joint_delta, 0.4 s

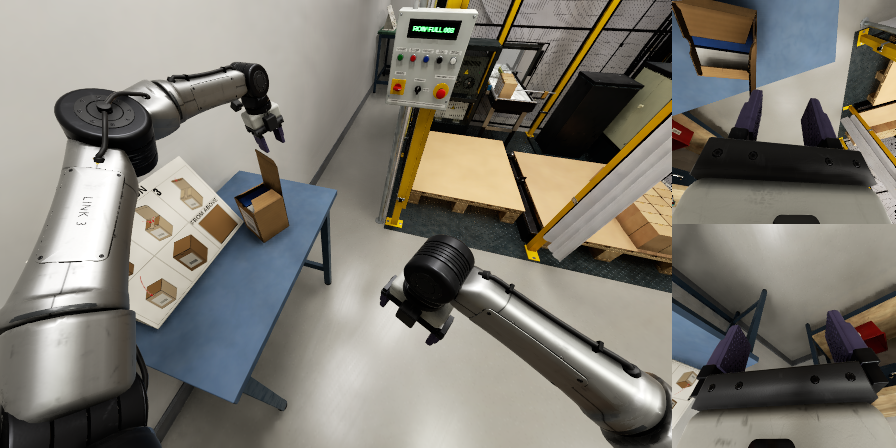R joints 86 8 -84 99 87 -96 91, 443 70 205, 0 0 -100, 0 -100 0, 94. L joints -51 123 33 52 122 -78 74, 560 652 312, 15 0 -99, 99 0 15, 50. Torso joints 312. Base. Camera 218 55 660, 49 47 -74, 69 -72 0

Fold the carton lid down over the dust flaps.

L506495497510496503504500 B500500500
